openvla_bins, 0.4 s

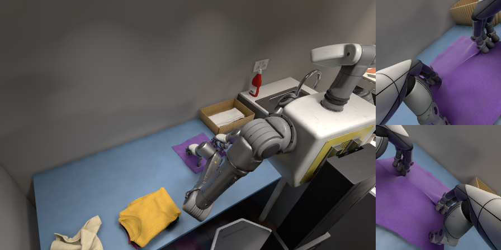R 190 156 1444, -8 73 68, -61 -58 54, 47, tips 13 20 134, 25 83 135, 7 83 135, -12 83 131. L 44 205 1385, -7 72 69, 46 64 -62, 84, tips 10 4 132, 25 -97 136, 7 -97 136, -12 -97 132. Base. Camera 1081, 5 -75 -66

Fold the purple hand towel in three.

125 125 130 128 128 128 137 127 125 128 128 130 128 128 131 128 128 131 128 126 125 131 127 128 127 227 128 127 128 128 124 128 128 125 128 128 125 128 128 128 128
